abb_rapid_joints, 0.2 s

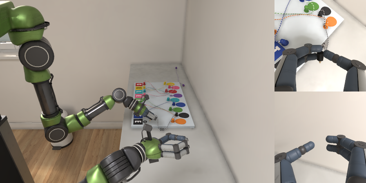R joints -15 0 123 41 -46 33, 630 -39 1178, 98 12 18, 4 -93 36, 25, tips 0 -21 130, 12 21 131, -12 21 130. L joints 27 -7 119 43 -65 84, 546 384 950, 61 33 -72, 58 -80 13, 6, tips 0 15 128, 12 -4 130, -12 -13 130. Torso joints 648. Base. Camera 493 -511 1629, -3 87 -50, 100 2 -3
T_ROB_R: MoveAbsJ [-15.1,-0.5,122.6,41.0,-46.4,32.8], vmax, fine, tool0;
T_ROB_R: g_MoveTo 25.2;
T_ROB_R: Set_thumb [0.0,-21.5,129.6];
T_ROB_R: Set_index [11.5,20.7,130.5];
T_ROB_R: Set_middle [-11.5,20.9,130.4];
T_ROB_L: MoveAbsJ [27.1,-7.3,118.7,43.1,-65.4,83.7], vmax, fine, tool0;
T_ROB_L: g_MoveTo 5.9;
T_ROB_L: Set_thumb [0.0,14.8,128.3];
T_ROB_L: Set_index [11.5,-3.7,129.9];
T_ROB_L: Set_middle [-11.5,-12.8,130.5];
Set_torso [648.1];
Set_base [0.0,0.0,0.0];

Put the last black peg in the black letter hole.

T_ROB_R: g_MoveTo 25.4;
T_ROB_R: Set_thumb [0.0,-22.1,130.0];
T_ROB_R: Set_index [11.5,20.5,130.6];
T_ROB_R: Set_middle [-11.5,20.6,130.3];
T_ROB_L: MoveAbsJ [35.1,-9.6,116.5,54.0,-66.4,60.2], vmax, fine, tool0;
T_ROB_L: g_MoveTo 0.0;
T_ROB_L: Set_thumb [0.0,11.8,127.0];
T_ROB_L: Set_index [11.5,-2.5,129.0];
T_ROB_L: Set_middle [-11.5,-9.9,129.5];
Set_base [0.0,0.1,0.0];
